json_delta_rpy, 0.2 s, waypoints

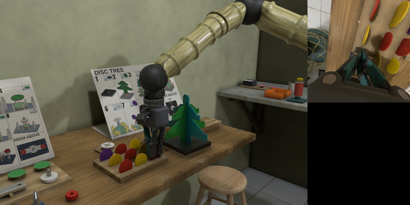R 628 278 46, 0 1 -100, 99 -11 0, 2. Camera 102 863 411, 65 -72 -25, -75 -67 -2

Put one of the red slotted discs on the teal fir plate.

{"arm": {"position": {"x": 0.0, "y": 0.9, "z": 8.8}, "grip": 0.00}}
